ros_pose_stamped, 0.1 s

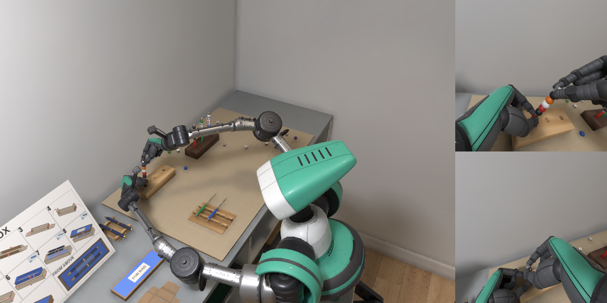R 740 -113 170, 43 40 -81, 69 -73 0, 0, tips 15 35 124, 16 57 126, 7 44 66, -9 41 58, -21 40 53. L 749 -103 79, -15 -86 -49, -98 18 0, 0, tips 15 -36 124, 16 -54 125, 6 -45 63, -10 -43 56, -22 -42 51. Base. Camera 10 905 1092, 29 -76 -58, -93 -36 1
right_pose: {position: {x: 0.7403, y: -0.1135, z: 0.1697}, orientation: {x: -0.883, y: -0.351, z: -0.288, w: 0.114}}
right_gripper: {position: 0.0004}
right_thumb: {thumb_x: 0.0149, thumb_y: 0.0349, thumb_z: 0.1240}
right_index: {index_x: 0.0159, index_y: 0.0568, index_z: 0.1257}
right_middle: {middle_x: 0.0066, middle_y: 0.0440, middle_z: 0.0656}
right_ring: {ring_x: -0.0094, ring_y: 0.0405, ring_z: 0.0580}
right_little: {little_x: -0.0212, little_y: 0.0401, little_z: 0.0526}
left_pose: {position: {x: 0.7495, y: -0.1027, z: 0.0786}, orientation: {x: 0.555, y: -0.663, z: 0.322, w: 0.386}}
left_gripper: {position: 0.0000}
left_thumb: {thumb_x: 0.0155, thumb_y: -0.0362, thumb_z: 0.1239}
left_index: {index_x: 0.0162, index_y: -0.0544, index_z: 0.1253}
left_middle: {middle_x: 0.0062, middle_y: -0.0449, middle_z: 0.0626}
left_ring: {ring_x: -0.0104, ring_y: -0.0432, ring_z: 0.0557}
left_little: {little_x: -0.0223, little_y: -0.0418, little_z: 0.0505}
base: {forward: 0.0000, left: 0.0000, turn_left: 0.000}

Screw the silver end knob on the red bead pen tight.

right_pose: {position: {x: 0.7401, y: -0.1122, z: 0.1701}, orientation: {x: -0.894, y: -0.324, z: -0.292, w: 0.106}}
right_gripper: {position: 0.0000}
right_thumb: {thumb_x: 0.0159, thumb_y: 0.0428, thumb_z: 0.1218}
right_index: {index_x: 0.0177, index_y: 0.0472, index_z: 0.1226}
right_middle: {middle_x: 0.0066, middle_y: 0.0439, middle_z: 0.0638}
right_ring: {ring_x: -0.0104, ring_y: 0.0412, ring_z: 0.0563}
right_little: {little_x: -0.0212, little_y: 0.0408, little_z: 0.0510}
left_pose: {position: {x: 0.7496, y: -0.1022, z: 0.0784}, orientation: {x: 0.555, y: -0.663, z: 0.322, w: 0.386}}
left_thumb: {thumb_x: 0.0192, thumb_y: -0.0611, thumb_z: 0.1130}
left_index: {index_x: 0.0210, index_y: -0.0316, index_z: 0.1136}
left_middle: {middle_x: 0.0061, middle_y: -0.0448, middle_z: 0.0624}
left_ring: {ring_x: -0.0108, ring_y: -0.0427, ring_z: 0.0556}
left_little: {little_x: -0.0218, little_y: -0.0418, little_z: 0.0504}
base: {forward: -0.0001, left: 0.0001, turn_left: 0.000}
